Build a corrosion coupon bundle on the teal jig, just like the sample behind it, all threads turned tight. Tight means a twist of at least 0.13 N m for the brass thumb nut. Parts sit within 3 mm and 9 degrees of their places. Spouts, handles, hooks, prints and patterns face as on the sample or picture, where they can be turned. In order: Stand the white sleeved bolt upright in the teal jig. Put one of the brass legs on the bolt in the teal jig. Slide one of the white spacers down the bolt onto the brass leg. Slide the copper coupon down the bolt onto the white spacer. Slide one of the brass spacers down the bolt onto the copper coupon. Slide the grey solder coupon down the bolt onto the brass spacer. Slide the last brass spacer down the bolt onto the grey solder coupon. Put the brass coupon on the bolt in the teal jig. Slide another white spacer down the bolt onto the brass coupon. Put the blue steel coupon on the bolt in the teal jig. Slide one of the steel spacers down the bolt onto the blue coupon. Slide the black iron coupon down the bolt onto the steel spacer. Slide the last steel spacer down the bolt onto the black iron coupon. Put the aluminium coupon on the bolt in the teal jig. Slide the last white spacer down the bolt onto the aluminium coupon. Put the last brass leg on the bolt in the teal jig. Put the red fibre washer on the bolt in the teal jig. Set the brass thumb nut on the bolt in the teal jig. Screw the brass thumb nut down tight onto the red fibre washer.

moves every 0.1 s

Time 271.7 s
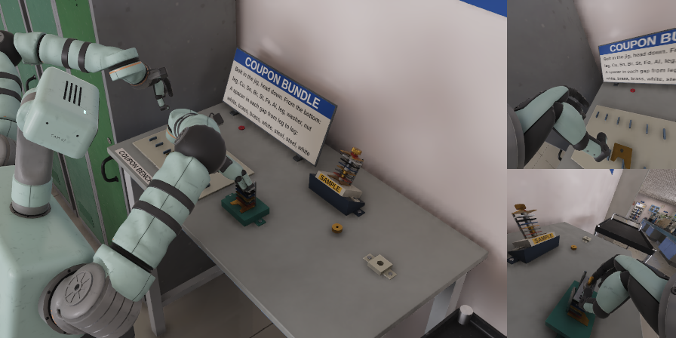C538 R500716516538589524561495421004t515527591i515549592m505537556e481648459 L451695577538593498495500400036t513493594i512428594m506463562e358649560

Rt500499500i500501500
Rt500498500i500502500
Rt500497500i500503500
Rt500496500
Rt499494501i499504500
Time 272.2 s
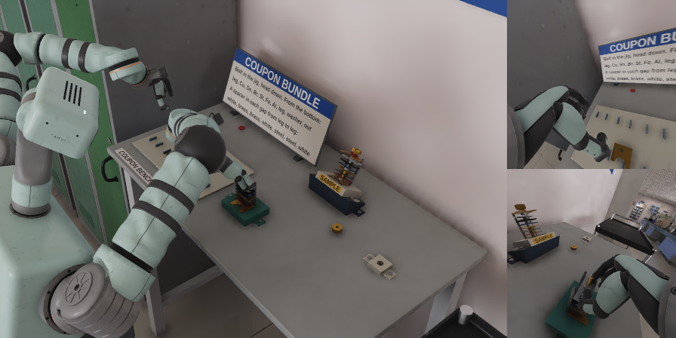C538 R500716516538589524561495421008t515524590i515552592m505537557e481648459 L451695577538593498495499400036t513493594i512428594m506463562e358649560

Rt499495500
Rt499496500i499503500
Ri500502500
hold
Rt500501500i500502499m500499506
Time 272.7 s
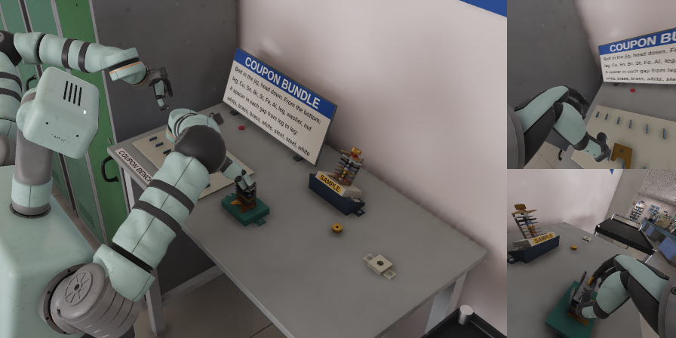C538 R500716516538589524561495421015t514519590i515555592m505537557e481648459 L451695577538593498495499400036t513493594i512428594m506463562e358649560

Ri500499499
Rt500504499i501496498m500500503
Rt500507498i501493497m500500498
Rt500501500i500501500m500500501
Rt500501501i499504502
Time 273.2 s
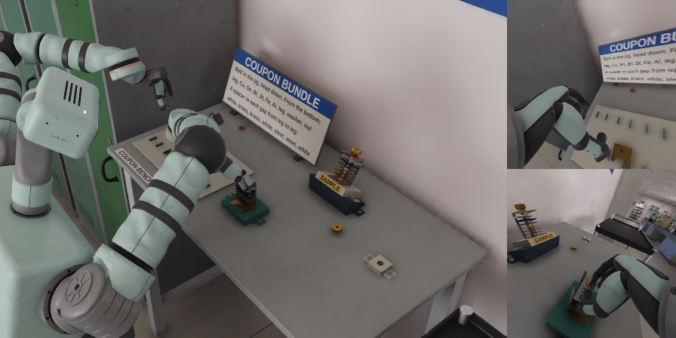C538 R500716516538589524561495421007t514524589i515551589m505536560e481648459 L451695577538593498495500400036t513493594i512428594m506463562e358649560

Rt500499501m500500502
hold
R499496498 L500502498500503500500t500496497i501505497
R497491497 L500508498500509499500
R496484494 L499513498500514498500t500496497i500505498
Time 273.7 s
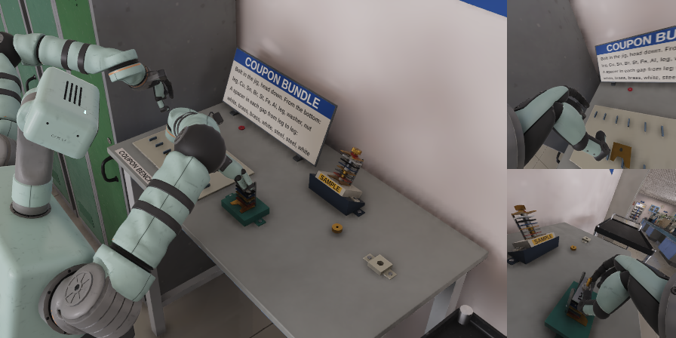C538 R500714516538589524561495421010t514523590i514556592m505536562e480647458 L451697577538592495489499401031t513491592i513431592m506463562e357650560

R495477490500498500500 L499516498500517498500t500496499i500504500
R502476482500494501500 L500518498500517499500t500495499i500504500
R516480470500491502500 L500518498500517499500t501493499i501506499
R527484462499489502500 L501517498500518498500t500499500i500502500
R531486459499488502500 L501517498499518498500t501497500i501505499
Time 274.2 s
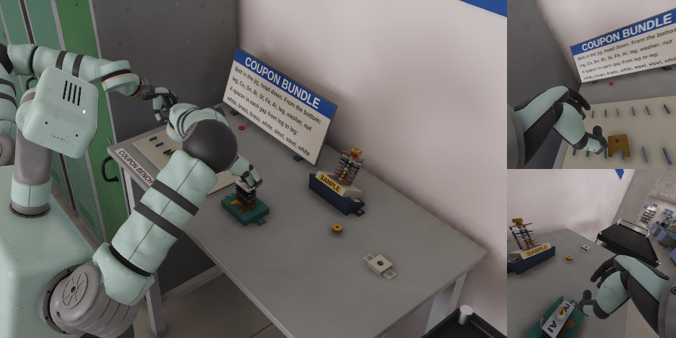C538 R505704504533590529571496429010t514523590i514556592m505536562e488636443 L451707577537591483458500409021t513484590i514438591m506463562e351657561

R531486460499488501500 L500518498499517499500t501491498i502511496m500500498
R530487461499488501500 L500518498499517499500t500501500i500501500m500500501
R530487460499488502500 L500518498499517499500t500503500i499495501
R530487460499488502500 L500518498499517499500t500505501
R531488460499488501500 L501516498499516499500
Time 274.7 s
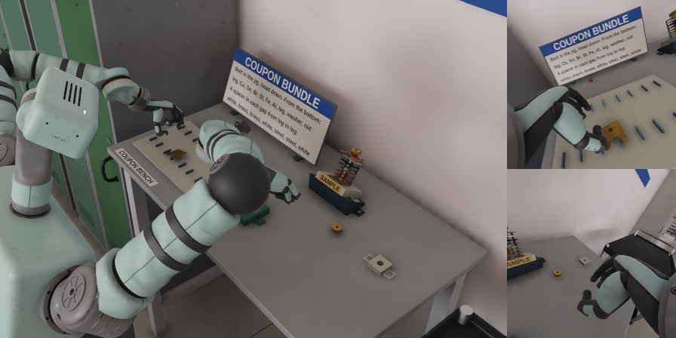C538 R522697483522591534586498448010t514523590i514556592m505536562e500632411 L451719576530590470430499428021t514484590i514438591m506463563e350660562

R531490459499488501500 L501512498499513499500e510499503
R531492460499488501500e509517443 L500507499500509499500
R531495460499488501500e509526445 L499502499
R529498463499489501500e505527452
R525499467499491500500
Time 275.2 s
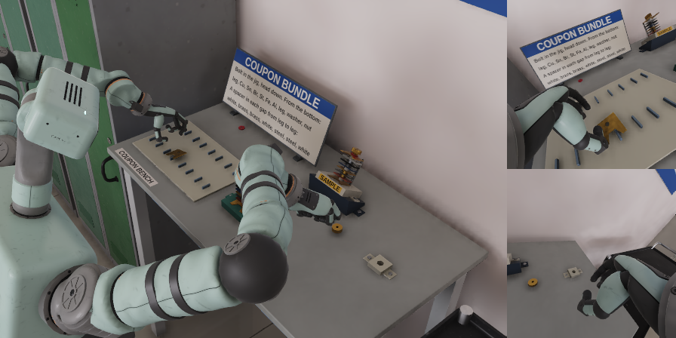C538 R538694462512592537595500470010t514523590i514556592m505536562e504642379 L452723575527590465421500439022t514484590i513436591m506463563e352660563

R519499474499493500500
R514498482499495500500
R508499489499497500500
R503499495500499500500
hold
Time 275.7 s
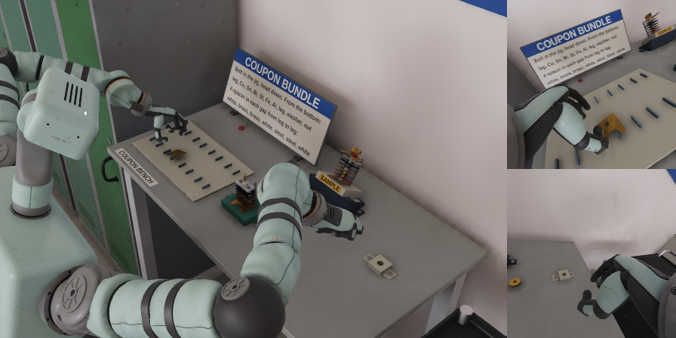C538 R545695453508593537598500478010t514523590i514556592m505536562e502647369 L452723575527590465421500438022t514484590i513436591m506463563e352660563

hold
hold
hold
R498498500
hold
R498499500
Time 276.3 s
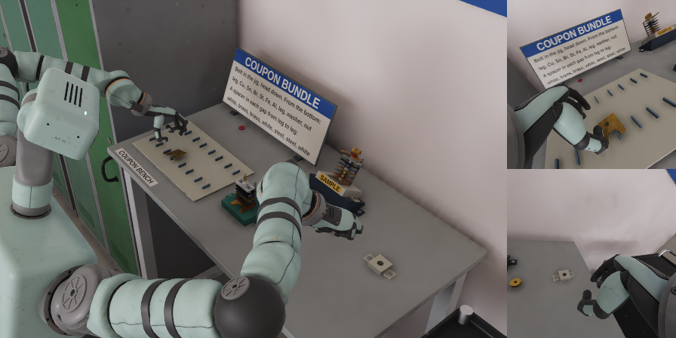C538 R545695454508593537598500478010t514523590i514556592m505536562e502647369 L452723575527590465421500438022t514484590i513436591m506463563e352660563

hold
hold
hold
L503507494
L507515489
L506518490
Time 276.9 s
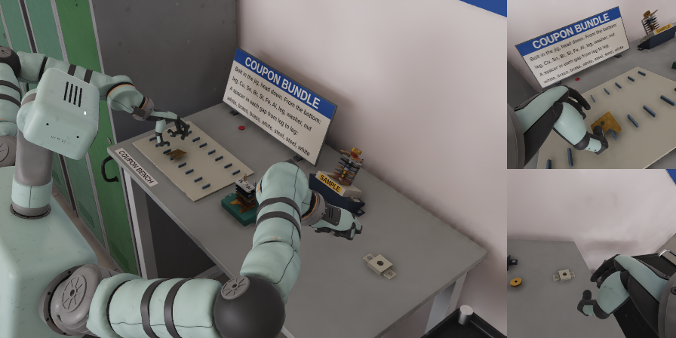C538 R545695454508593537598500478010t514523590i514556592m505536562e502647369 L453726573527590465421500439022t514484590i513436591m506463563e355660564

L504516493
R499498499 L501512496
L499508498
hold
hold
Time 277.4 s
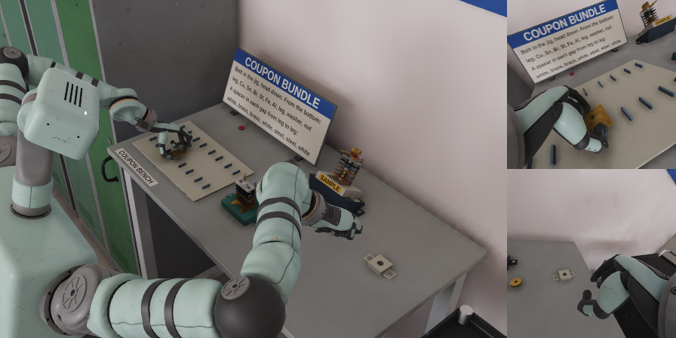C538 R545695454508593537598500478010t514523590i514556592m505536562e502647369 L454733572527590465421500438022t514484590i513436591m506463563e358661565

L500499499
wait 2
Lt500497500i500503500
Lt500495500i500505500
hold
Li501505500
Li501505500
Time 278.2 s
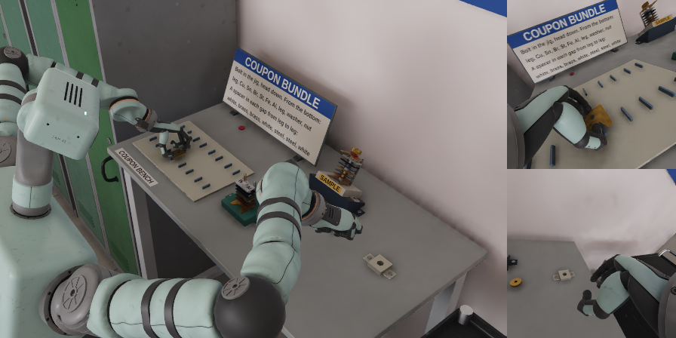C538 R545695454508593537598500478010t514523590i514556592m505536562e502647369 L454733572527590465421500439016t514480590i514441591m506463563e358661565

Lt501498500
Lt501500500i499500500
Li500501499m500500499
Lt500499500i500503499m500500497
hold
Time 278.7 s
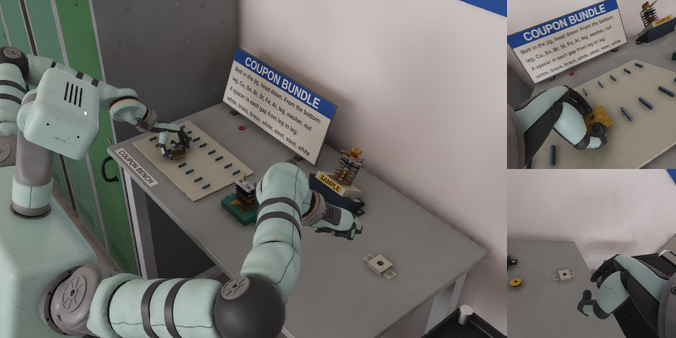C538 R545695454508593537598500478010t514523590i514556592m505536562e502647369 L454733572527590465421500438014t514480590i514444591m506463562e358661565

Lt500497499i501504499m500500497
Li501505499m500500497
Lt500497499
L499498499t500497499i501506498m500500497
L499495499
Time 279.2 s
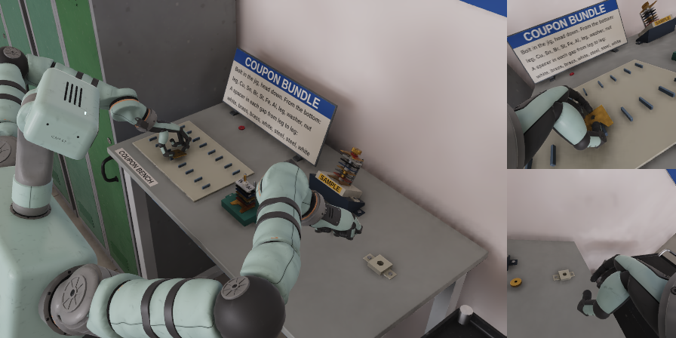C538 R545695454508593537598500478010t514523590i514556592m505536562e502647369 L454733572527590465421500438013t515478590i515444592m506463557e358661565

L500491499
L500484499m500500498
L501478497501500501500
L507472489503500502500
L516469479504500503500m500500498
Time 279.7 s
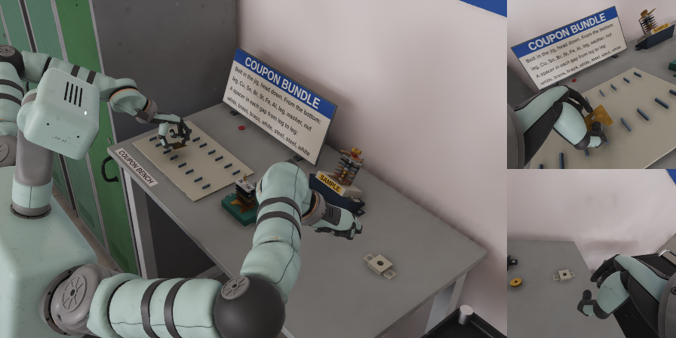C538 R545695454508593537598500478010t514523590i514556592m505536562e502647369 L456724570526591467421500438012t515478590i515444592m506463555e356659564

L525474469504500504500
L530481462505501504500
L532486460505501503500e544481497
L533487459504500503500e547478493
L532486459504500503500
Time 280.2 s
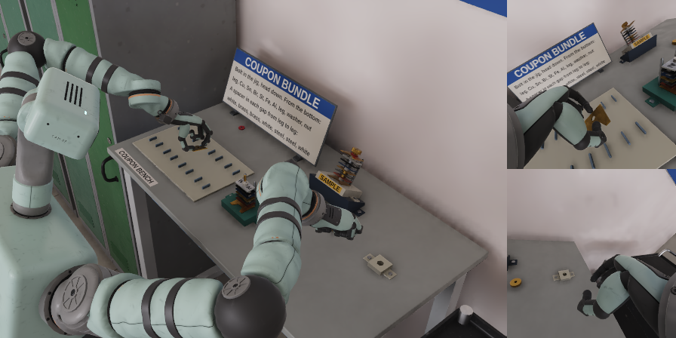C538 R545695454508593537598500478010t514523590i514556592m505536562e502647369 L472714551519595475421499439010t515477590i515447591m506463553e375649562

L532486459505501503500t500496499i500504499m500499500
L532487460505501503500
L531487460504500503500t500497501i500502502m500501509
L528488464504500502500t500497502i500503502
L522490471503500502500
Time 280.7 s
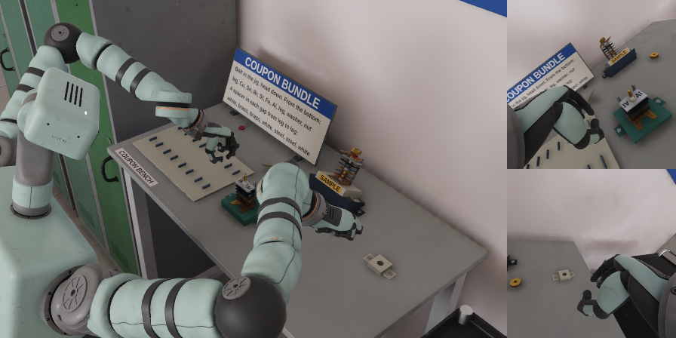C538 R545695454508593537598500478010t514523590i514556592m505536562e502647369 L489708530513598483421500439003t515473590i515452591m506464559e400641552

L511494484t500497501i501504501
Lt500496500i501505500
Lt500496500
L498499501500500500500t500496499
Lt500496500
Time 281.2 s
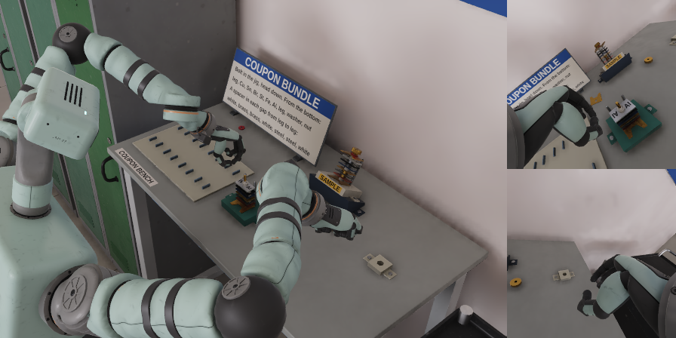C538 R545695454508593537598500478010t514523590i514556592m505536562e502647369 L493707526511598484421499439000t515468591i516457592m506464562e404640549

L499498499t500496500
Lt500499500i499497500
L502499503499496499500t500506499i499492499
L507501507499489499500t499512499i498487499
L510502510499485499500t499516500i498484500
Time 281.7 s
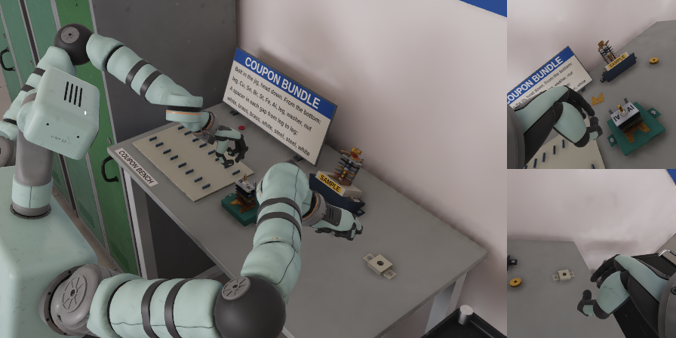C538 R545695454508593537598500478010t514523590i514556592m505536562e502647369 L494707527513598484426499433002t515471590i515450591m506464562e406640548

L512503511499484498500t499518501i498482500
L512503511499483498500t499516502i498484502
L512504511499482498500t499511502
L512505510499482497500
L511505510499483497500
